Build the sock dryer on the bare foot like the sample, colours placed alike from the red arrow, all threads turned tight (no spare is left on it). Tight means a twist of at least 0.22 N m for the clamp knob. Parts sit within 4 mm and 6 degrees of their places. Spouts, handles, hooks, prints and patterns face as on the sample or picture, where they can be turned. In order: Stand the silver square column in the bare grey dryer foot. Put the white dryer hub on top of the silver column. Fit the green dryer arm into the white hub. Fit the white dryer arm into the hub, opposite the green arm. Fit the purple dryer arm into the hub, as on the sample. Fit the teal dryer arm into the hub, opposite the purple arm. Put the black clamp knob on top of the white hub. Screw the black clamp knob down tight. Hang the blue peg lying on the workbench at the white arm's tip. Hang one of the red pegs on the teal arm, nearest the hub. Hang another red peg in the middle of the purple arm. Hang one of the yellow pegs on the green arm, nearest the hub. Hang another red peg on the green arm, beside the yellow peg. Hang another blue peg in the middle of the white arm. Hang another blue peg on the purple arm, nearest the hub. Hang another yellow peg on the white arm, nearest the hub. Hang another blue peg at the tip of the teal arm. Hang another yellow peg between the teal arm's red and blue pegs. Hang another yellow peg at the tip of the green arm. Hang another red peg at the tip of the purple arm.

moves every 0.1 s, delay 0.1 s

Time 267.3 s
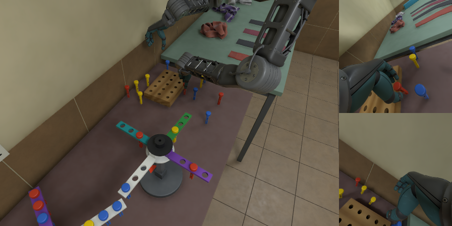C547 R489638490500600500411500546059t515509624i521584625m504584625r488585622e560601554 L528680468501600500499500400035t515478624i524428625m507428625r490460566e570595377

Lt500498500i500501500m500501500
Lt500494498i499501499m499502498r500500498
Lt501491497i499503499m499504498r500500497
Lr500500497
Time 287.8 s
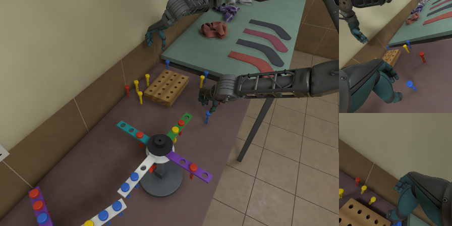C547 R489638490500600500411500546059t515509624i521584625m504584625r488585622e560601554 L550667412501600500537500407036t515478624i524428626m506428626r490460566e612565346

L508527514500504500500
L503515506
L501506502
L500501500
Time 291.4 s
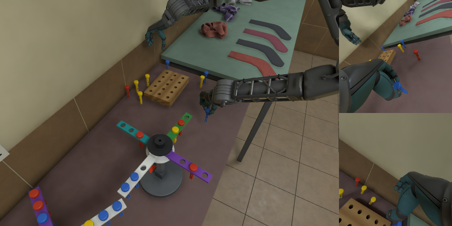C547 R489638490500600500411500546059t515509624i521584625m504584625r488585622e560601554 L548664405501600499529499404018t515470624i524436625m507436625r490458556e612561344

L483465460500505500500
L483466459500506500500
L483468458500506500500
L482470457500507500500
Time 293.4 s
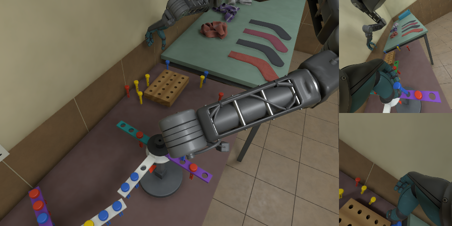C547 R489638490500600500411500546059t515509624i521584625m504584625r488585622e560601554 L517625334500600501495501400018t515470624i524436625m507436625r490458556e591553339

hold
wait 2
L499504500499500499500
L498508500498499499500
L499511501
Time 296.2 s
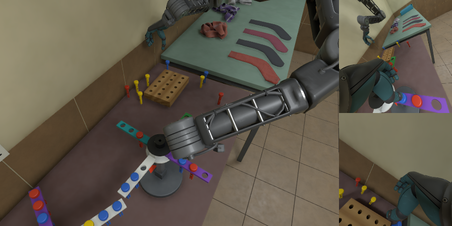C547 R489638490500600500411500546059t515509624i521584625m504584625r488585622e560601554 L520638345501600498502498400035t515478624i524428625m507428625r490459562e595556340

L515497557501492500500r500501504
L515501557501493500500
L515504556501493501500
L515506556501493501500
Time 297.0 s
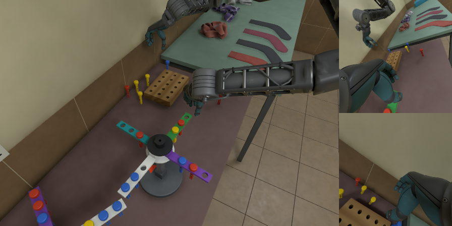C547 R489638490500600500411500546059t515509624i521584625m504584625r488585622e560601554 L531641391502600499520498402035t515478624i524428625m507428625r490460566e607555341

L513511555501494501500
L513512556501494500500
L512512556500495500500
L511511556500495500500
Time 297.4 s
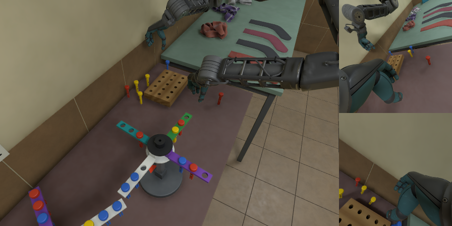C547 R489638490500600500411500546059t515509624i521584625m504584625r488585622e560601554 L536646413502600499528499404035t515478624i524428625m507428625r490460566e605562343

L511512556500494500500
L511512556501494500500
L510513556500494501500
L509514556500493501500
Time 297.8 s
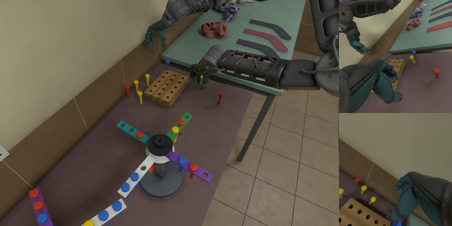C547 R489638490500600500411500546059t515509624i521584625m504584625r488585622e560601554 L540651436502600500535499406035t515478624i524428625m507428625r490460566e602574350

L510515555500493500500
L511517554500493500500
L511518553500492501500
L513521552500492501500
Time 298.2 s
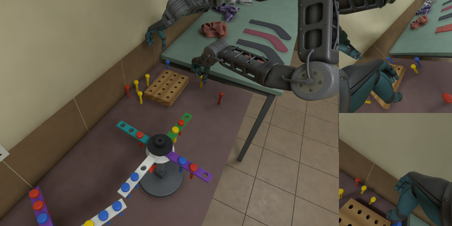C547 R489638490500600500411500546059t515509624i521584625m504584625r488585622e560601554 L544658458502600500544499410035t515478624i524428625m507428625r490460566e602590364

L514523551500491500500
L515527548500491500500
L515529544501492501500
L512527532500494501500
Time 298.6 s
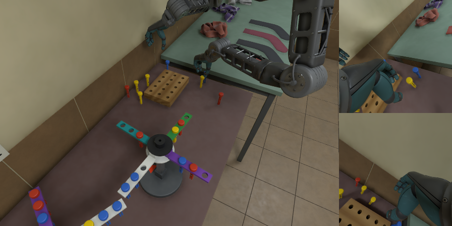C547 R489638490500600500411500546059t515509624i521584625m504584625r488585622e560601554 L550669478502600500555499416035t515478624i524428625m507428625r490460566e608601383

L507522520500496501500
L502513509
L501506503
hold
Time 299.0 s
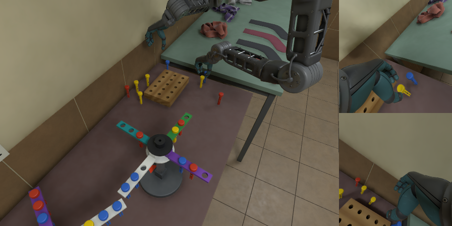C547 R489638490500600500411500546059t515509624i521584625m504584625r488585622e560601554 L552675483501600500558499418035t515478624i524428625m507428625r490460566e610603389

hold
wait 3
L500505500
L501510500
L501513500
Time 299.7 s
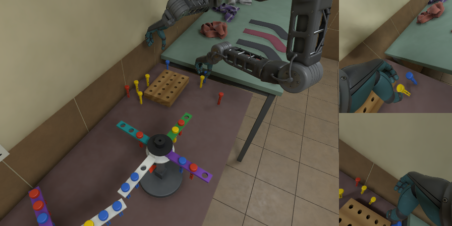C547 R489638490500600500411500546059t515509624i521584625m504584625r488585622e560601554 L552676483501600500557499418035t515478624i524428625m507428625r490460566e610603390

L500511500
L500507500
hold
hold
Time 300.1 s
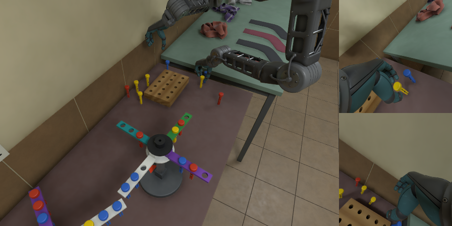C547 R489638490500600500411500546059t515509624i521584625m504584625r488585622e560601554 L552680483501600500557499418035t515478624i524428625m507428625r490460566e610604390

L500500500t500494500i500505500m500506500
Lt500489500i500511500m500511500
Lt500492500i500508500m500507500
Lt500496499i499501500m500502499
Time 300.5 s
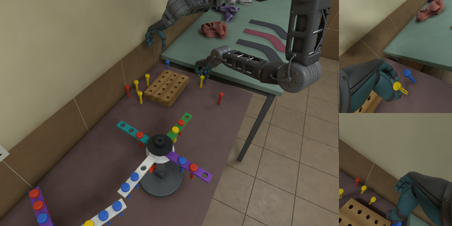C547 R489638490500600500411500546059t515509624i521584625m504584625r488585622e560601554 L552680483501600500557499418020t515471624i524436625m507436626r490460566e610604390

Lt500492498i499501499m499503498r500500497
hold
Lt500494499i500504499r500500497
Lm500504499r500500497
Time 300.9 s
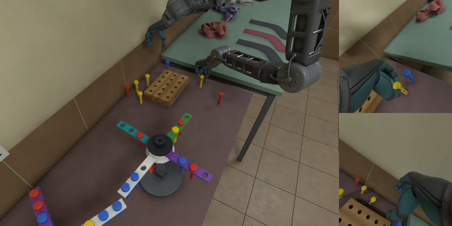C547 R489638490500600500411500546059t515509624i521584625m504584625r488585622e560601554 L552680483501600500557499418019t515469624i523435625m506436625r490460563e610604390

Lm500505499
Lt500493498r500500497
hold
Lr500499497
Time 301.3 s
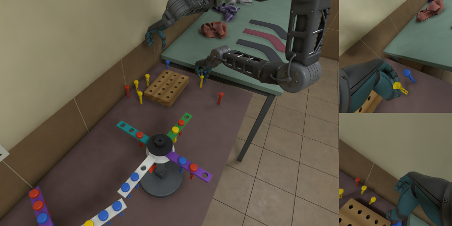C547 R489638490500600500411500546059t515509624i521584625m504584625r488585622e560601554 L552680483501600500557499418018t515469624i524436625m506436625r490460559e610604390

L498494497
L496484492e496497487
L490474482r500499499
L485467470
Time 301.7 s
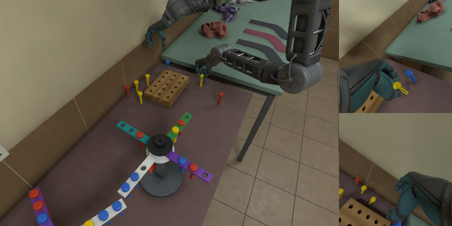C547 R489638490500600500411500546059t515509624i521584625m504584625r488585622e560601554 L551674480501600500557499418018t515469624i524436625m506436625r490458557e609603386

L481465462
L479466457r500499499
L477469456500501499500
L477471455
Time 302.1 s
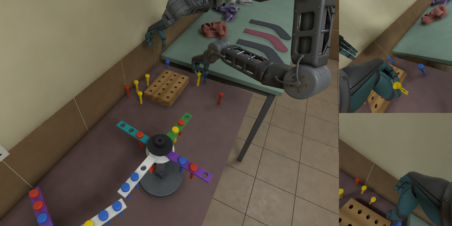C547 R489638490500600500411500546059t515509624i521584625m504584625r488585622e560601554 L543661464501600500557499418018t515469624i524436625m506436625r490457556e606595371

L476473454500501500500
L477475453500501500500
L476478452500501500500
L475480451500501500500
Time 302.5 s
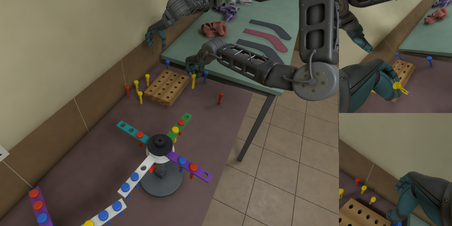C547 R489638490500600500411500546059t515509624i521584625m504584625r488585622e560601554 L533650445501600500556500417018t515469624i524436625m506436625r490457556e602584358

L475481451500501500500
L476483450500502500500
L475485450
L475486449500502500500
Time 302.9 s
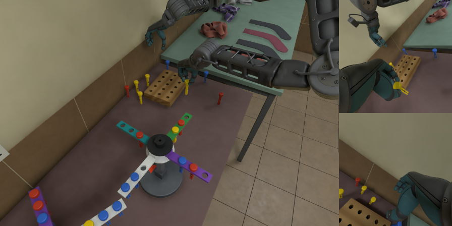C547 R489638490500600500411500546059t515509624i521584625m504584625r488585622e560601554 L523643425501600500554500416018t515469624i524436625m506436625r490457556e601572348

L475487449
L476487449500502499500
L476486449500502499500
L475485450500502500500
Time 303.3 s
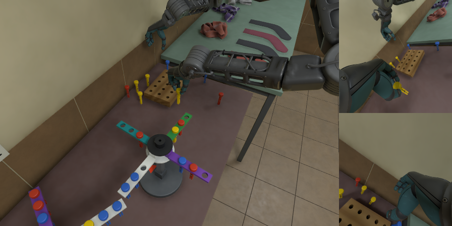C547 R489638490500600500411500546059t515509624i521584625m504584625r488585622e560601554 L514637404501600501552500415018t515469624i524436625m506436625r490457556e599564343

L475485450500502500500
L475483450
L475480451500502500500
L476477452
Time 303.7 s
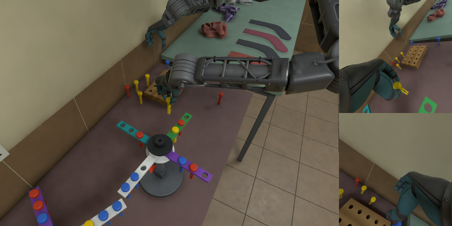C547 R489638490500600500411500546059t515509624i521584625m504584625r488585622e560601554 L504630384500600501550501414018t515469624i524436625m506436625r490457556e597560342

L477476453499502500500
L478475453
L479476452500501500500e482492498
L480479449500501500500e481493499
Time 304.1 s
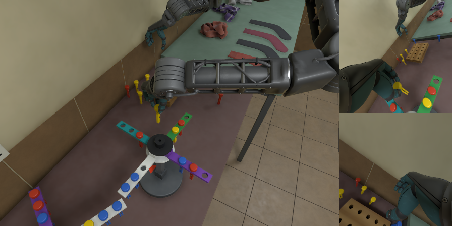C547 R489638490500600500411500546059t515509624i521584625m504584625r488585622e560601554 L495620364500600501548501413018t515469624i524436625m506436625r490457556e591558341

L482486447e478495500
L485495446499501500500t499493498
L488505445
L490513446
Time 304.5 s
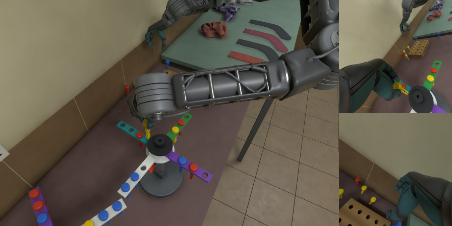C547 R489638490500600500411500546059t515509624i521584625m504584625r488585622e560601554 L489617342500600501547501412018t514469624i524436625m506436625r490457556e581557341

L493519455500500499500
L495521469
L498517483
L499510492
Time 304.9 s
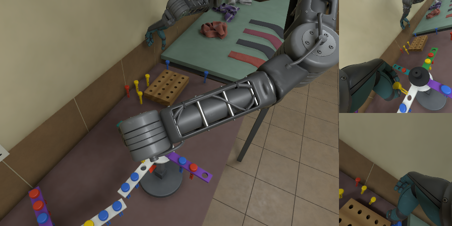C547 R489638490500600500411500546059t515509624i521584625m504584625r488585622e560601554 L487625329500600501547501412018t514469624i524436625m506436625r490457556e571559345

hold
hold
hold
hold
hold
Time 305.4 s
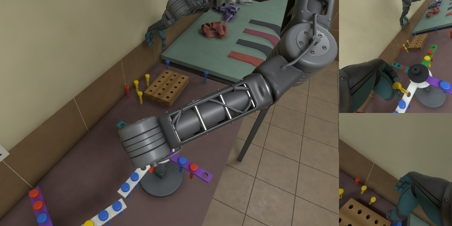C547 R489638490500600500411500546059t515509624i521584625m504584625r488585622e560601554 L487626328500600501547500412018t514469624i524436625m506436625r490457556e571559345

hold
L501504499500503501500
L502507499500505501500
L501510500500504501500
L500511501
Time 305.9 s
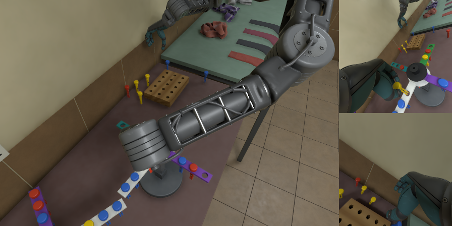C547 R489638490500600500411500546059t515509624i521584625m504584625r488585622e560601554 L487628328499600501543501410018t514469624i524436625m506436625r490457556e569560346

L500518500
L500524500
L500530500
L500530501
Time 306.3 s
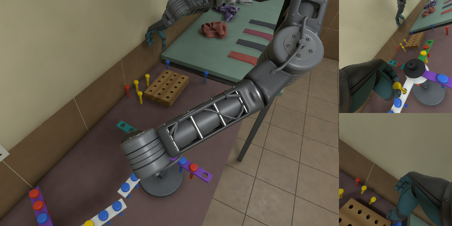C547 R489638490500600500411500546059t515509624i521584625m504584625r488585622e560601554 L487637328499600501543501410018t514469624i524436625m506436625r490457556e566563349

L500525500
L500517500t501495499m500504499
L500509500t500498500i500501500m500501500
Lt500501500i500499500m500499500
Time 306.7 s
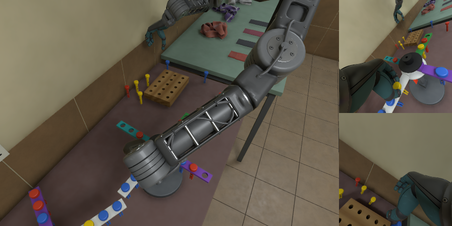C547 R489638490500600500411500546059t515509624i521584625m504584625r488585622e560601554 L487645328499600501543501410019t514470624i524436625m506436626r490457556e561566352

Lt500503500i500497500m500497500
Lt500504500i500495500m500496500
hold
Lt500503500i500498500m500497500r500502504
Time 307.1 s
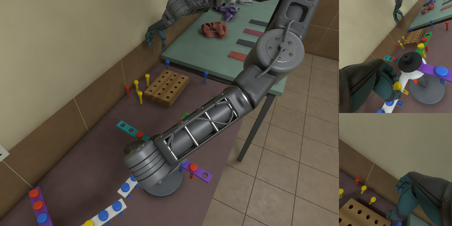C547 R489638490500600500411500546059t515509624i521584625m504584625r488585622e560601554 L487645328499600500543501410027t514474624i524431625m506432626r490457556e562566352

Lr500503506
Lr500503507
Lt501501500r500501506
Li500499500
